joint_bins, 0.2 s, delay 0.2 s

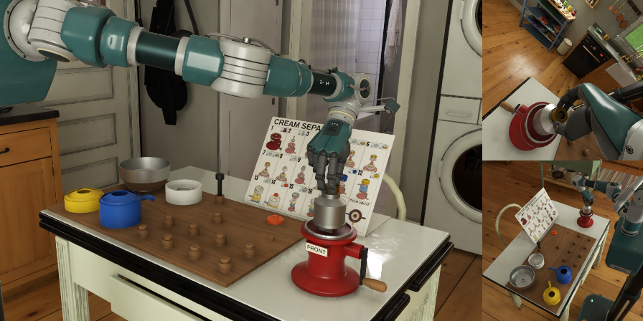R joints 66 64 -72 51 75 -116 164, 413 -580 999, 0 0 -100, -100 0 0, 26, tips 14 25 124, 24 65 124, 6 67 124, -10 43 56, -22 42 51. Torso joints 816. Camera -517 -962 1329, 80 53 -27, 56 -83 2

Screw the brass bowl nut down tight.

128 129 127 132 126 129 123 70 127 117 130 128 132 128 128 131 128 128 128 128 128 128 128 128
